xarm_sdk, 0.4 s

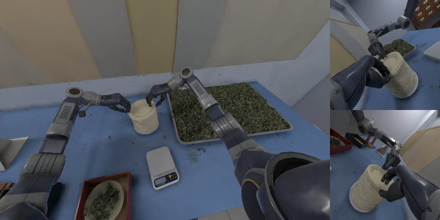R 584 -52 925, 0 37 -93, 0 93 37, 22, tips 15 28 125, 24 65 125, 7 65 125, -10 40 66, -21 39 59. L 584 100 908, 0 -50 -87, 0 87 -50, 3, tips 15 -38 125, 23 -56 126, 6 -56 125, -10 -40 66, -22 -39 60. Base. Head -12 47. Camera 113 -16 1382, 67 -14 -73, -21 -98 0
right.set_servo_cartesian([584.1, -52.3, 925.0, 158.0, 0.1, 179.9])
right.set_gripper_position(195)
right.move_thumb(14.9, 28.2, 124.6)
right.move_index(23.8, 65.3, 125.1)
right.move_middle(6.5, 65.2, 125.1)
right.move_ring(-9.6, 40.3, 65.8)
right.move_little(-21.3, 38.8, 59.5)
left.set_servo_cartesian([584.3, 99.8, 908.5, -150.1, 0.0, -180.0])
left.set_gripper_position(31)
left.move_thumb(14.6, -37.5, 124.8)
left.move_index(23.4, -56.0, 125.8)
left.move_middle(6.4, -56.0, 125.0)
left.move_ring(-9.8, -40.1, 66.3)
left.move_little(-21.6, -39.3, 59.9)
base.move(0.0, 0.0, 0.0)
head.move(-12.0, 46.9)

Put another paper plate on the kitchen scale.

right.set_servo_cartesian([583.8, -45.6, 923.8, 158.1, 0.1, 180.0])
right.move_thumb(15.2, 28.7, 124.5)
right.move_index(23.8, 65.4, 125.1)
right.move_middle(6.5, 65.2, 125.0)
right.move_ring(-9.6, 40.4, 65.8)
right.move_little(-21.0, 39.4, 59.9)
left.set_servo_cartesian([584.4, 99.8, 908.4, -150.1, 0.0, -180.0])
left.set_gripper_position(32)
left.move_thumb(14.6, -38.3, 124.8)
left.move_index(23.4, -55.9, 125.8)
left.move_middle(6.4, -56.5, 125.1)
left.move_ring(-9.9, -39.4, 66.3)
left.move_little(-21.4, -39.3, 59.9)
base.move(0.1, -0.1, 0.0)
